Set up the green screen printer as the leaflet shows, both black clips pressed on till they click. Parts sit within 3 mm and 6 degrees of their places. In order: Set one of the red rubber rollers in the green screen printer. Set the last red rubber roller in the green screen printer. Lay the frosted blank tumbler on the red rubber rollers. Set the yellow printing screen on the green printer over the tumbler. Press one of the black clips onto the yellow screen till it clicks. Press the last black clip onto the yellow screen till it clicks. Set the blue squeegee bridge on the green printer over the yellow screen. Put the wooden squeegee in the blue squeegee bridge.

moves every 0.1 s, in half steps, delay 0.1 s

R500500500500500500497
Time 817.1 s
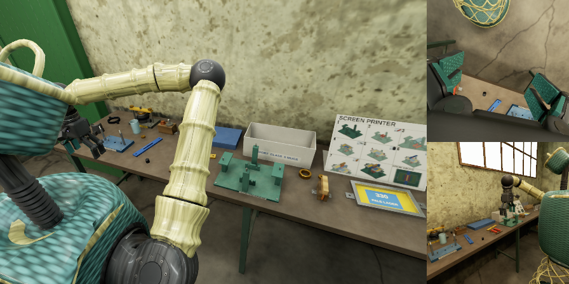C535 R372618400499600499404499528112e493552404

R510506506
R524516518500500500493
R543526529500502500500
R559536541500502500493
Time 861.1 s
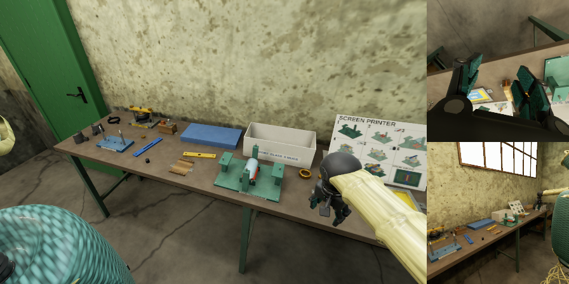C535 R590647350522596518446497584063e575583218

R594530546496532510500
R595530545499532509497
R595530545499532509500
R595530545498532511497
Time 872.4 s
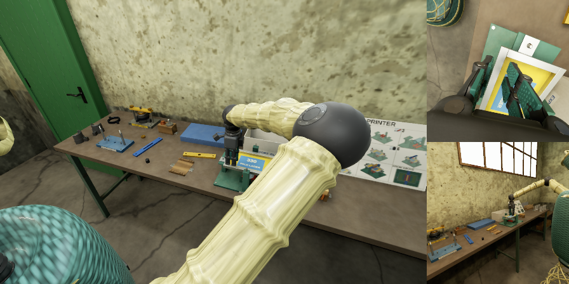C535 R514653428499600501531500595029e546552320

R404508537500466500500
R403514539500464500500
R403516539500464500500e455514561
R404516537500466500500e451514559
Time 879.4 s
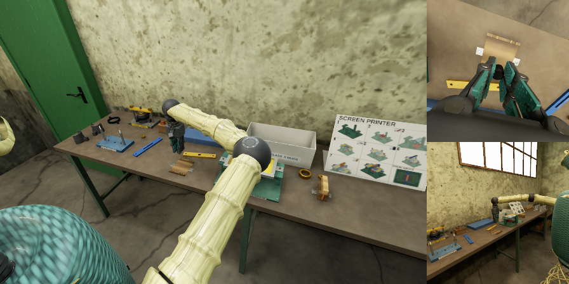C535 R451659457499600500407499538018e527599364

R605490471
R605490471
R605490471
R605488471e560502441
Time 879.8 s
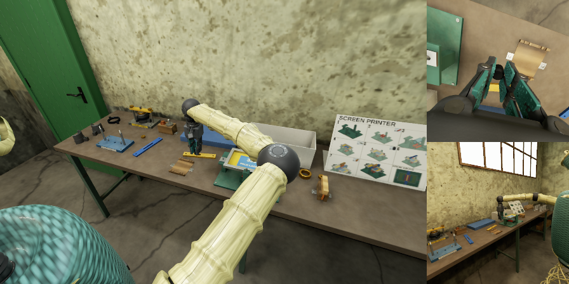C535 R474657451499600500407499538018e543598351

R605488471501500498500e558506442
R603490470
R603490470
R605488471
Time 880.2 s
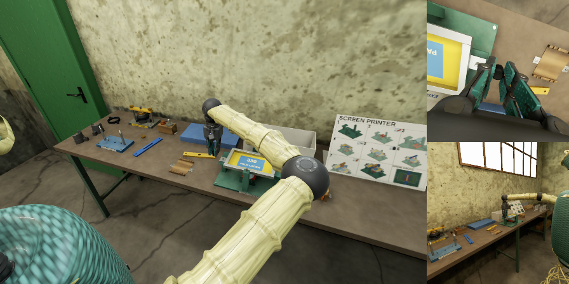C535 R498655444499600500407499538018e556598338

R605488471
R603488470
R603488470500500500500
R603488470e533508447
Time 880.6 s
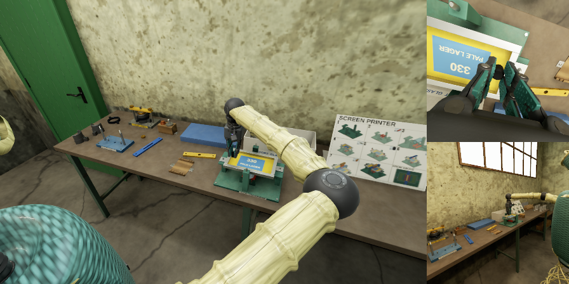C535 R522652438499600500407499538018e566598325

R605490471
R605490471
R605488471
R601488471
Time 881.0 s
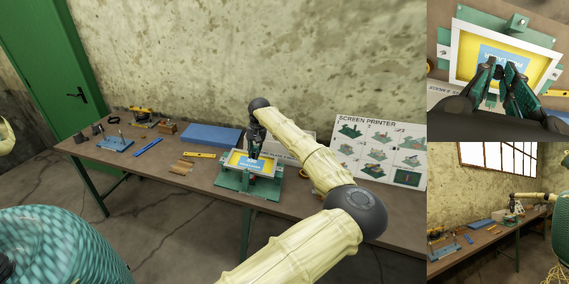C535 R545650431499600500407499538017e572599313

R595490472
R586496476
R565512482
R542528489e509522485
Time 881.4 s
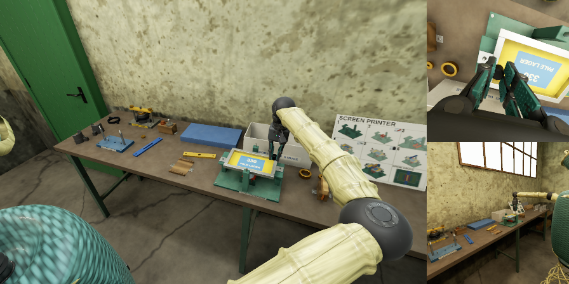C535 R569648424499600501407499538017e577600303

R522532495
R508524498
R498512499
hold
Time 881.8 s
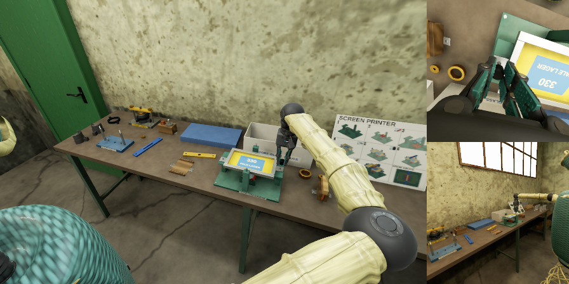C535 R573654423499600500407499538017e578603302

hold
hold
R497512501
R496522500
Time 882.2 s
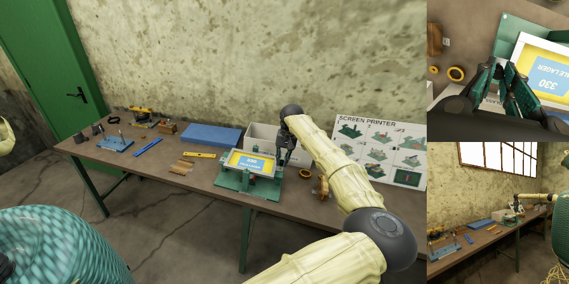C535 R573655423500600500407500538017e578603302

R498526499
R500524500
R498522499
R497522501
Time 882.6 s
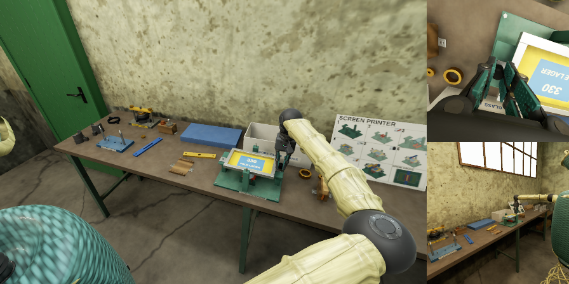C535 R573660423499600500407499538018e578605302

R499524502
R499530502
hold
hold
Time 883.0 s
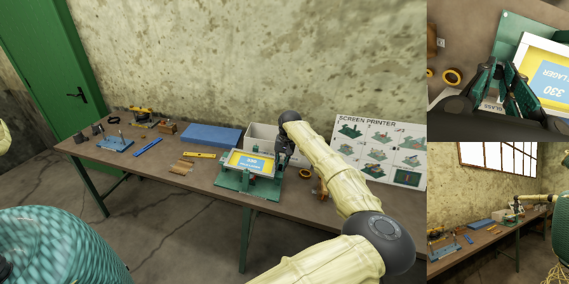C535 R572661423500600501407500538017e578606302

R500520500
R500510500
R500504500
R499498502
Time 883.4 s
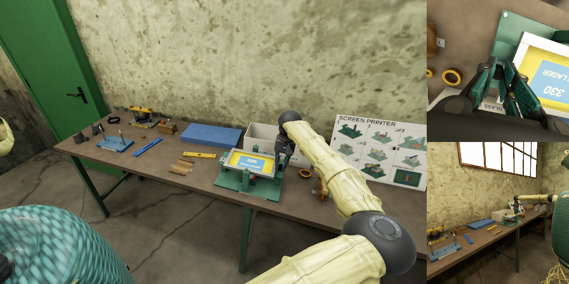C535 R572661423500600501407500538017e578606302

hold
hold
R499498502499498502514
hold
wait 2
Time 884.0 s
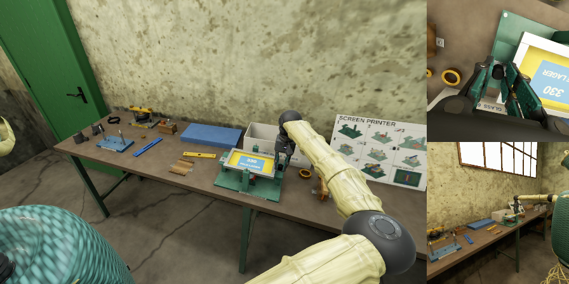C535 R573661423499600500407499537032e578605302

R498498499
hold
hold
R500480500
R500460500
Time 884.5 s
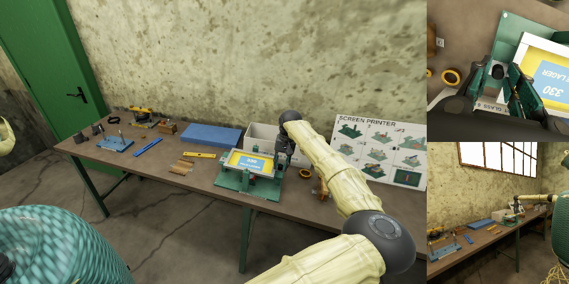C535 R573661423499600500407499537032e578605302

R497442501
R497436501
R498440499
R498450499e496484502
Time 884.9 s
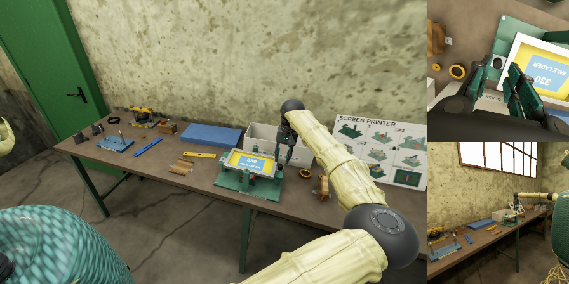C535 R572648423499600500407499537032e577600302

R500466500e497492505
R500478500
R500488500
hold
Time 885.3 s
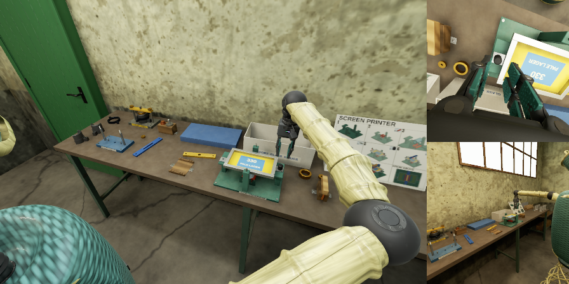C535 R573641423499600500407499537032e577597303

hold
hold
R497500501 B501500502
B504500509
B508500520
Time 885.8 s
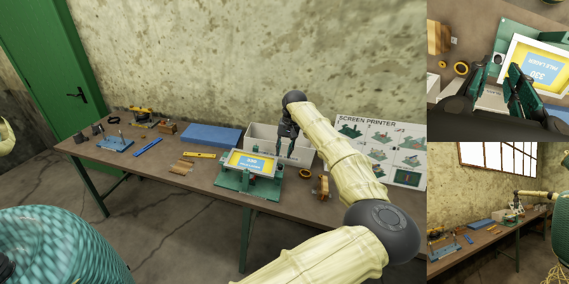C535 R572641423499600500407499537032e577597305

R499502506498500499500 B513500531
B517501541
R497500505 B520501550
B524501557
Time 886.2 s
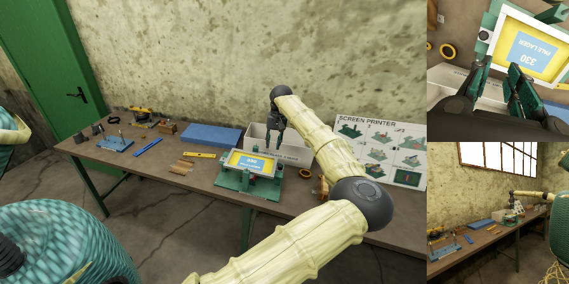C535 R562641442499600500404499529032e576597323

B527502564
R496500502 B529502571
B531502574
B533503577
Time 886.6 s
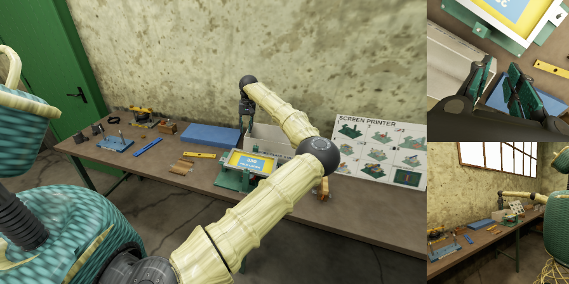C535 R527641484499600499400499508032e565597377

B534503580
B534503579
R497500501 B534503578
B533503575
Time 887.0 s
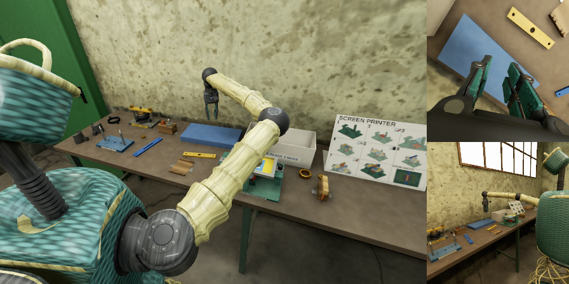C535 R486641518500600499401499486032e548597416

B531503571
R499498497 B529502566
B526502558
B523502553
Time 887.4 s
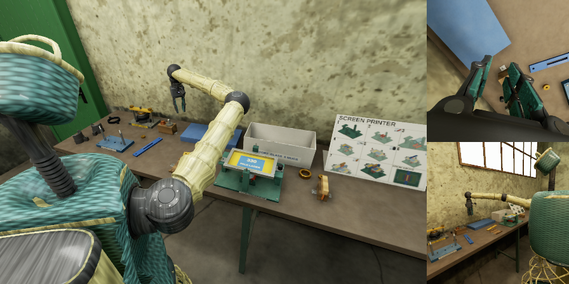C535 R430641545500600499407500463032e512597464

R499498497 B520501545
R501498498 B516501535
B511501527
B507501517
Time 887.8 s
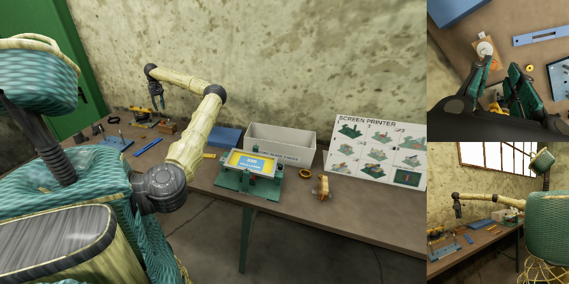C535 R401641553500600499412500452032e496597479

R504498498
R504498498
hold
hold
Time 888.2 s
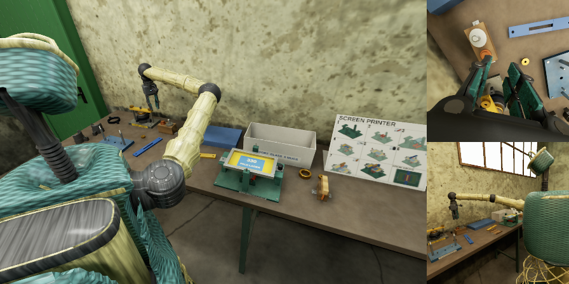C535 R395641554500600499414500449032e492597483

hold
hold
hold
R500508507500508500500 B500500500
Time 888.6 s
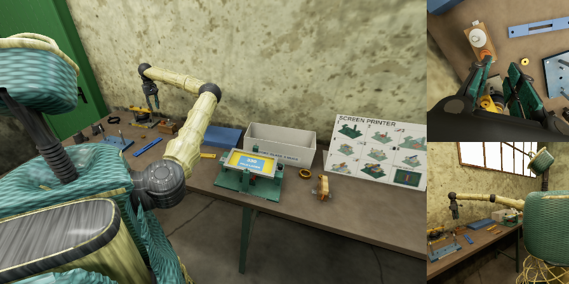C535 R395641554500600499414500449032e492597483

R502516520500516500503
R503526530500522500500
R506532536500530500504
R505538541500534500500
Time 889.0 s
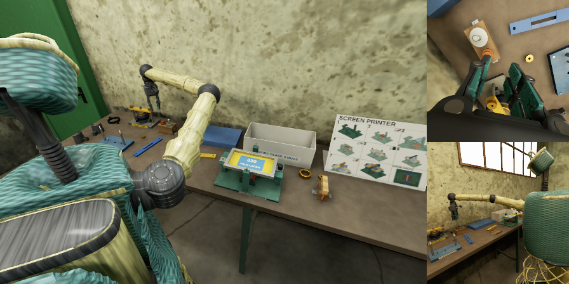C535 R395645559500600499408499461037e489599485

R508540545502536501500
R508540545502536501500
R508538545502536501503
R505540545501536498500
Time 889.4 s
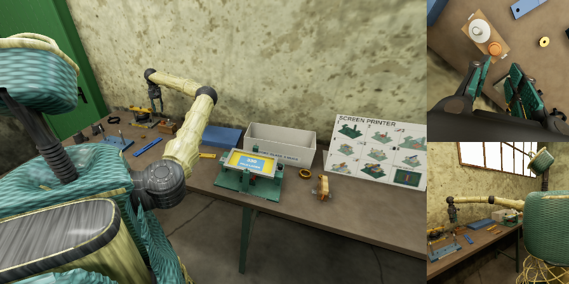C535 R397653567499600499401499485037e486602486

R505540545501536498500
R506540544502536501500
R509538543502536501504
R507538542502534501500
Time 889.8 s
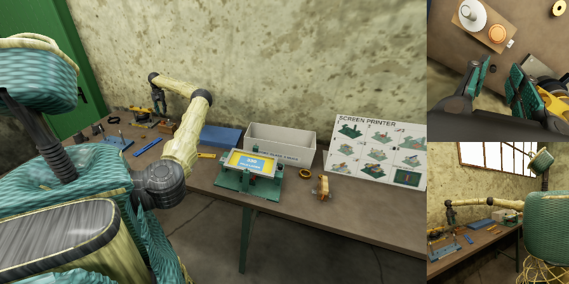C535 R399662577499600499401499512040e480606488

R503538537502530501500
R503542525501522498500
R500546514501512498500
R499538506502506501500
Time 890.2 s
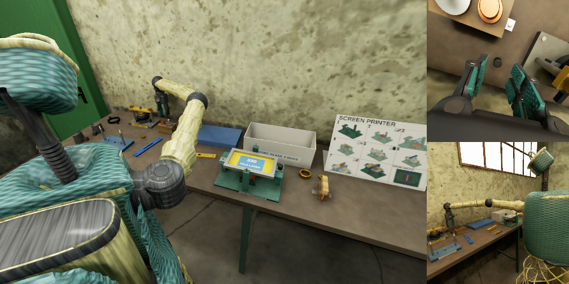C535 R400671586499600500406499535044e473610489

R501524503
R501510498
R499502497
hold
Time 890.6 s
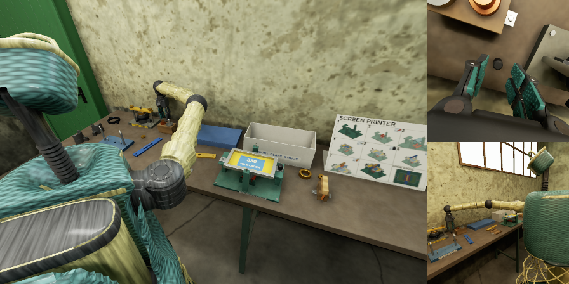C535 R400677586498600500407499537044e473613490

hold
R500516500499500497500
R498532499
R497538501
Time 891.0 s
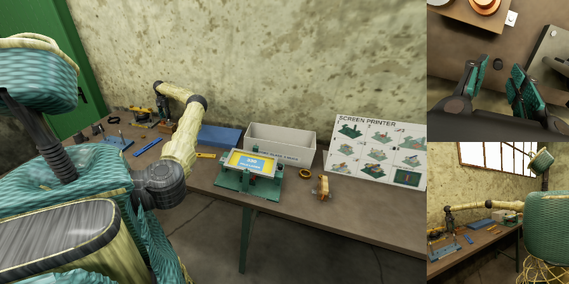C535 R400679586499600500407499537044e473614490

R500532500498500499500
R501526498
R498518499
R498508499
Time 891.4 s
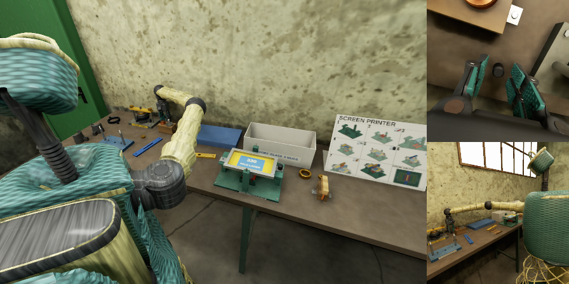C535 R400686586500600499407501537044e471617490

hold
hold
R498498499500500500460
R498500499500500500460
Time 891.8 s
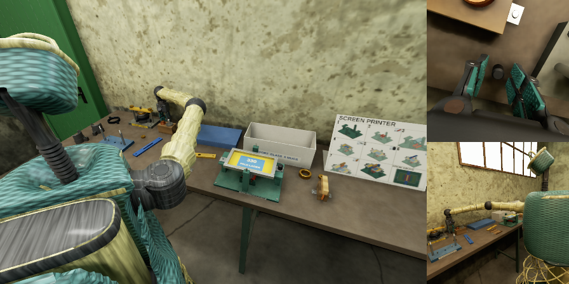C535 R400688586500600499407500537044e471618490

R500500500500500500460
R500498500500500500472
hold
hold
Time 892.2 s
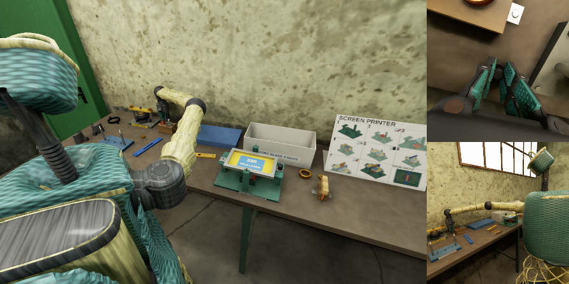C535 R400688586500600499407500537018e471618490

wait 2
R498478499
R498452499
R499426497
R500412496e505468496
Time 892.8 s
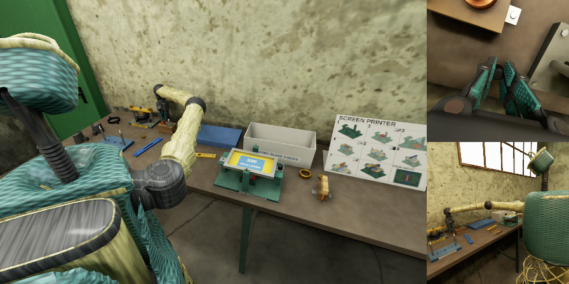C535 R400681587500600499407500537018e471613490

R501400491500498500500
R501400479500496500500
R500412451500488500500
R497436421500482500500
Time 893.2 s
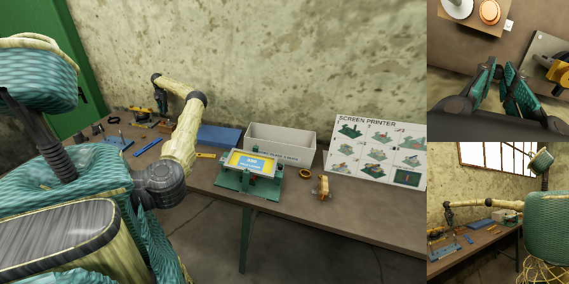C535 R400662584500600500407500536018e474606489

R499464403498478499500
R500484394498476499500
R499496391497476501500
R499496391497476501500
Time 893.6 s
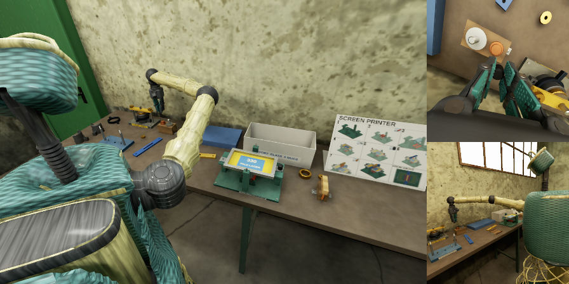C535 R400652562501600501402500518018e494600483

R498496390497476501500
R498496390497476501500e552502481
R499496388496476500500e547506482
R499498391496476500500
